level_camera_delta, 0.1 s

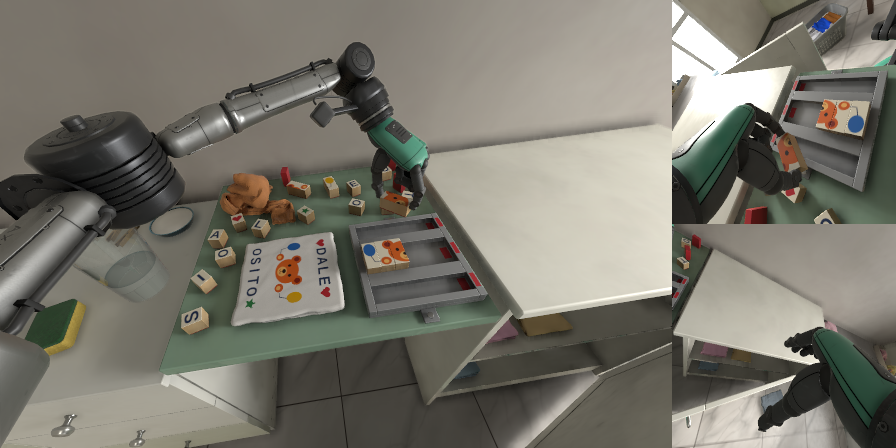R 453 65 33, 0 100 0, 24 0 97, 96, tips 15 -12 123, 21 106 124, 4 106 125, -13 107 122, -28 104 102. L 92 293 364, 0 100 1, -81 0 58, 33, tips 15 -14 124, 15 -79 126, 7 -44 65, -10 -41 57, -21 -40 52. Base. Head 15 28. Camera 377, -5 69 72, 100 7 0

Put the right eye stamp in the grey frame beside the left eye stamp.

R500500500 L509500461499545501485t500484498i501516498m500499498r499499499l500499499 B500500500
